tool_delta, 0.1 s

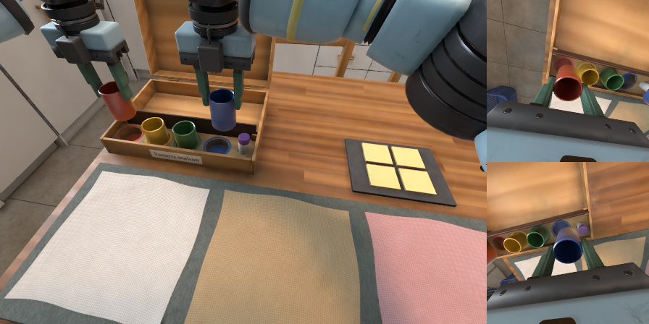R -39 247 359, 0 100 0, 98 0 -19, 49. L -261 256 401, 1 100 0, 98 -1 -18, 48. Base. Head 0 50. Camera 406, 0 77 64, 100 0 0

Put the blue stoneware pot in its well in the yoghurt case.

R500501499500500500490 L500501499500500500490 B501509503
